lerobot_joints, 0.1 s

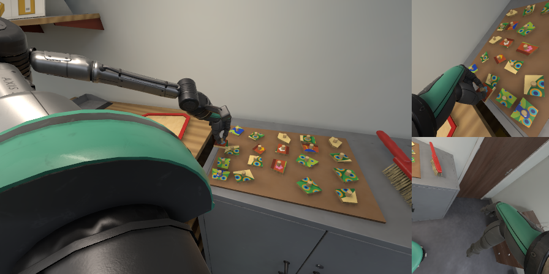R joints 108 96 -58 138 -82 94 -138, 320 -301 1204, -1 0 -100, 100 0 -1, 96, tips 15 -12 123, 21 106 124, 4 106 125, -13 107 122, -28 104 102. L joints 49 126 -65 131 73 -32 44, 339 474 987, 0 0 -100, -96 -28 0, 0, tips 15 -37 125, 16 -60 125, 7 -44 67, -10 -41 59, -21 -40 54. Torso joints 287. Base. Head 60 35. Camera 80 76 1357, 36 71 -60, 86 -50 -7
{"right_j1.pos": 108.3, "right_j2.pos": 96.1, "right_j3.pos": -58.3, "right_j4.pos": 137.6, "right_j5.pos": -82.0, "right_j6.pos": 94.3, "right_j7.pos": -137.6, "right_grip.pos": 100, "right_thumb_x.pos": 14.9, "right_thumb_y.pos": -12.1, "right_thumb_z.pos": 123.1, "right_index_x.pos": 21.1, "right_index_y.pos": 105.7, "right_index_z.pos": 124.2, "right_middle_x.pos": 3.9, "right_middle_y.pos": 106.3, "right_middle_z.pos": 125.3, "right_ring_x.pos": -12.5, "right_ring_y.pos": 106.7, "right_ring_z.pos": 121.6, "right_little_x.pos": -28.1, "right_little_y.pos": 104.4, "right_little_z.pos": 102.2, "left_j1.pos": 49.1, "left_j2.pos": 125.9, "left_j3.pos": -65.0, "left_j4.pos": 130.8, "left_j5.pos": 73.1, "left_j6.pos": -32.1, "left_j7.pos": 43.9, "left_grip.pos": 0, "left_thumb_x.pos": 15.1, "left_thumb_y.pos": -37.2, "left_thumb_z.pos": 124.7, "left_index_x.pos": 16.0, "left_index_y.pos": -59.8, "left_index_z.pos": 125.4, "left_middle_x.pos": 6.5, "left_middle_y.pos": -43.7, "left_middle_z.pos": 66.7, "left_ring_x.pos": -9.6, "left_ring_y.pos": -41.4, "left_ring_z.pos": 59.3, "left_little_x.pos": -21.3, "left_little_y.pos": -40.2, "left_little_z.pos": 53.7, "t1.pos": 287.4, "forward.pos": 0.0, "left.pos": 0.0, "turn_left.pos": 0.0, "pan.pos": 60.1, "tilt.pos": 34.7}

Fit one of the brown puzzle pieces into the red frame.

{"right_j1.pos": 108.3, "right_j2.pos": 96.0, "right_j3.pos": -58.3, "right_j4.pos": 137.6, "right_j5.pos": -82.0, "right_j6.pos": 94.3, "right_j7.pos": -137.6, "right_grip.pos": 100, "right_thumb_x.pos": 14.9, "right_thumb_y.pos": -12.0, "right_thumb_z.pos": 123.1, "right_index_x.pos": 21.1, "right_index_y.pos": 105.6, "right_index_z.pos": 124.3, "right_middle_x.pos": 3.9, "right_middle_y.pos": 106.3, "right_middle_z.pos": 125.3, "right_ring_x.pos": -12.6, "right_ring_y.pos": 106.7, "right_ring_z.pos": 121.6, "right_little_x.pos": -28.2, "right_little_y.pos": 104.3, "right_little_z.pos": 102.2, "left_j1.pos": 50.3, "left_j2.pos": 126.5, "left_j3.pos": -66.4, "left_j4.pos": 130.5, "left_j5.pos": 63.7, "left_j6.pos": -39.4, "left_j7.pos": 63.3, "left_grip.pos": 0, "left_thumb_x.pos": 15.9, "left_thumb_y.pos": -43.6, "left_thumb_z.pos": 122.9, "left_index_x.pos": 16.8, "left_index_y.pos": -53.8, "left_index_z.pos": 123.6, "left_middle_x.pos": 6.5, "left_middle_y.pos": -43.6, "left_middle_z.pos": 66.8, "left_ring_x.pos": -9.6, "left_ring_y.pos": -41.5, "left_ring_z.pos": 59.1, "left_little_x.pos": -20.9, "left_little_y.pos": -40.2, "left_little_z.pos": 53.6, "t1.pos": 287.5, "forward.pos": 0.0, "left.pos": 0.0, "turn_left.pos": 0.0, "pan.pos": 60.0, "tilt.pos": 34.7}
